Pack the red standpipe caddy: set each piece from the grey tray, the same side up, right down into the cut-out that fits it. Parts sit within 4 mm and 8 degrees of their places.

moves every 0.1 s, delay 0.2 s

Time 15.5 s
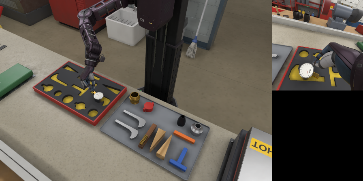C547 R442685426530590467423502436000t513533605i514543605m505536562r491534555l482533550e428639521

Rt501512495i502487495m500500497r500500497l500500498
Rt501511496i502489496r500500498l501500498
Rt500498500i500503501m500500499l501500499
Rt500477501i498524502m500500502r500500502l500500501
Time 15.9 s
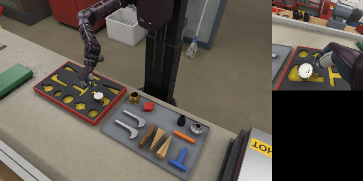C547 R442685426530589467423502436000t512535604i514542605m505536560r491534554l482533549e428639522

Rt500467500i498532501m500500503
Ri499530499
Rl500500501
hold
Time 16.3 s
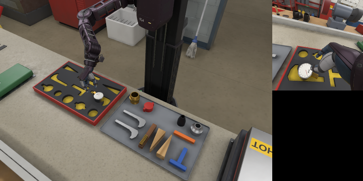C547 R442685426530589467423502436019t512517606i513561607m505536562r492534555l482533549e428639522

Ri500501500
hold
hold
hold
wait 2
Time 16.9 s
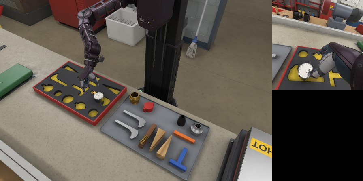C547 R442685426530589467423502436043t512501604i513577606m505536562r492534555l482533550e428639522

hold
R503500500
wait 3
R503496500t500496500i500504499
R506494500498501499500
R516499499496502498500
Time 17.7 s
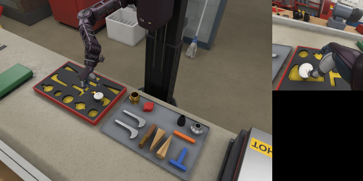C547 R442686426530589467423502436043t512501604i513577606m505536562r492534555l482533550e428639521

R523508499494503497500
R520518499495502498500
R511523499497501499500
R504520500
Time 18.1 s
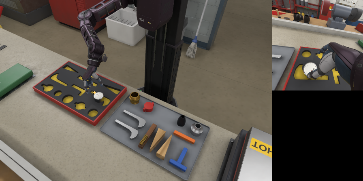C547 R446685426531588463422501437049t512497604i513581605m505536562r492534555l482533550e429641521

R502512500
hold
hold
R501500500
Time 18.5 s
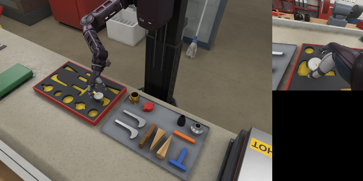C547 R450693426532586459421500439049t512497604i513581605m505536562r492534555l482533550e431647522

hold
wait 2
R501505501t500506500i500493500
R501510501
R501512501t500506500i500493500
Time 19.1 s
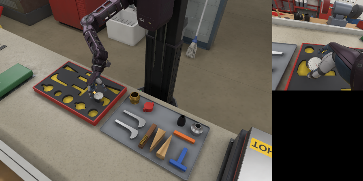C547 R449694426532586459421500439049t512497604i513581605m505536562r492534555l482533550e431648522

R501509500t500505500i500493500e501502500
R501505500t500505500i500493500
Ri500494500
Rt500504500i500499500
